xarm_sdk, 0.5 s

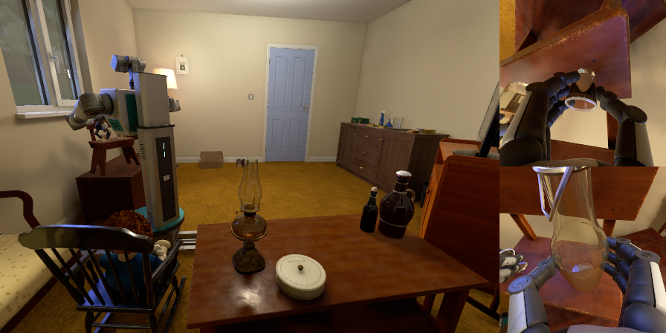R 766 -285 398, 83 32 -46, 36 -93 0, 65, tips 0 -44 145, 23 37 147, 0 39 147, -23 38 147. L 740 -104 341, 40 -25 -88, 37 93 -9, 33, tips 0 26 145, 23 -13 146, 0 -25 146, -23 -19 146. Base. Camera -1352 925 652, 48 -83 -28, -86 -51 2
right.set_servo_cartesian([766.0, -284.5, 398.3, -179.6, -62.8, 20.5])
right.set_gripper_position(440)
right.move_thumb(0.0, -43.6, 144.7)
right.move_index(23.0, 37.3, 146.6)
right.move_middle(0.0, 39.4, 146.6)
right.move_ring(-23.0, 38.2, 146.6)
left.set_servo_cartesian([739.7, -103.6, 341.0, -174.1, 27.3, 161.0])
left.set_gripper_position(226)
left.move_thumb(0.0, 26.0, 144.6)
left.move_index(23.0, -13.3, 146.1)
left.move_middle(0.0, -25.1, 145.6)
left.move_ring(-23.0, -18.7, 145.7)
base.move(0.0, 0.0, 0.0)

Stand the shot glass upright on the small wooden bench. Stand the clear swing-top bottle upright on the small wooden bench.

right.set_servo_cartesian([765.1, -284.2, 394.6, -179.7, -62.8, 20.5])
right.set_gripper_position(340)
right.move_thumb(0.0, -18.3, 140.6)
right.move_index(23.0, 23.3, 144.5)
right.move_middle(0.0, 25.3, 145.3)
right.move_ring(-23.0, 23.0, 144.4)
left.set_servo_cartesian([739.7, -103.0, 336.4, -174.1, 27.4, 161.0])
left.set_gripper_position(125)
left.move_thumb(0.0, 4.5, 137.3)
left.move_index(23.0, -3.7, 142.2)
left.move_middle(0.0, -9.5, 140.1)
left.move_ring(-23.0, -9.5, 142.7)
base.move(-0.2, -0.1, 0.0)
